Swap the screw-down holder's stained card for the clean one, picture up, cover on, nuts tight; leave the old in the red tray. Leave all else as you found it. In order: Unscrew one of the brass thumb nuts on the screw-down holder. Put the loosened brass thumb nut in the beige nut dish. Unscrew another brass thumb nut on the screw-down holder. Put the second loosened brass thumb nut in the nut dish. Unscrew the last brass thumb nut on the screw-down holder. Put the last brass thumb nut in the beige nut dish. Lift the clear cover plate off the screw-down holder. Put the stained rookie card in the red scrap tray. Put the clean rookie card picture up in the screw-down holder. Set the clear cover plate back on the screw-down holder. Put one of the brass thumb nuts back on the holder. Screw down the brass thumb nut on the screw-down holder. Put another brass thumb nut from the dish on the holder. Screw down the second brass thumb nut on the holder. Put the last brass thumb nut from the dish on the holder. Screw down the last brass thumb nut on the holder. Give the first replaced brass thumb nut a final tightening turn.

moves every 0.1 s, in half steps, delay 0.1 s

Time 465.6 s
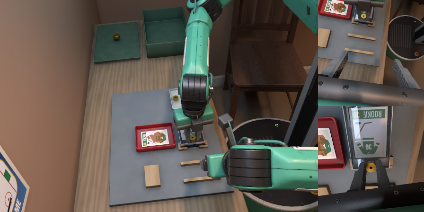C545 R520691402500600500597500523020e535624493 L533659358494579561600500510090e629607320

hold
R501500506500500500510
hold
hold
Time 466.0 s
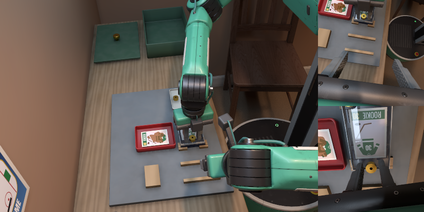C545 R519691402500600500598500522030e535624494 L533659358494579561600500510090e629607320

hold
R503496500500474500500
R502496501500430500500
R500498503500400500500
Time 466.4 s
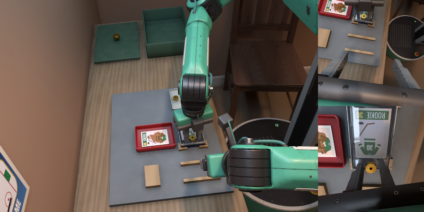C545 R520691402500600500593500537030e535624494 L533659358494579561600500510090e629607320

R502498504500392500500
R502496501500390500500
R502498501500392500500
R502498501500392500500
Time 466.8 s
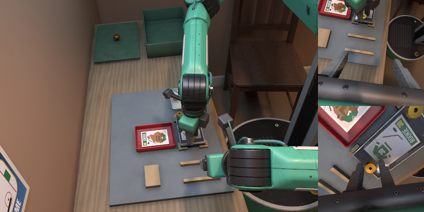C545 R520691402500600500536500593030e533620493 L533659358494579561600500510090e629607320

R503498502500392500500
R502496504498390499500
R500496503498392499500
R500498503500390500500
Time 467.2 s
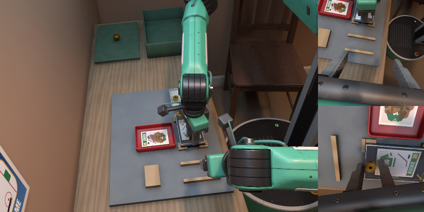C545 R520691402501600500456500590030e531616493 L533659358494579561600500510090e629607320

R502498501500390500500
R502496501500392500500
R503498502500392500500
R503498502500390500500
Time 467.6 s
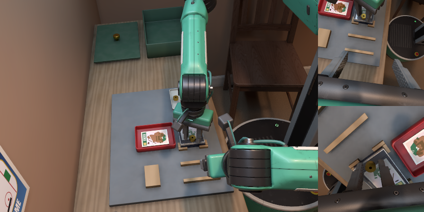C545 R520691402500600500404500527030e531613492 L533659358494579561600500510090e629607320

R500496503500392500500
R502496501500390500500
R502498501500392500500
R503498502500392500500
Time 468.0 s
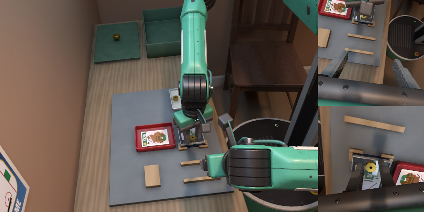C545 R520691402500600501415500447030e530610491 L533659358494579561600500510090e629607320

R502496504500390500500
R500498503500390500500
R500498503500390500500
R503498502500414500500
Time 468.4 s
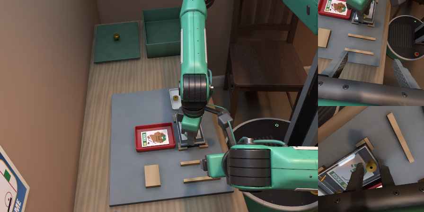C545 R519691402500600500482500402030e529608491 L533659358494579561600500510090e629607320

R503498502500460500500
hold
R500498503500500500500
R500498503500500500470
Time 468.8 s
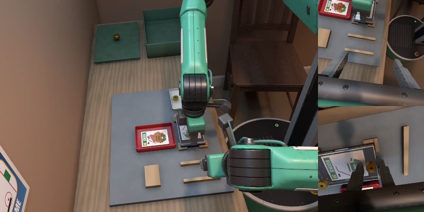C545 R520691402500600500510500401030e529607491 L533659358494579561600500510090e629607320

hold
hold
hold
R502496504500526500500
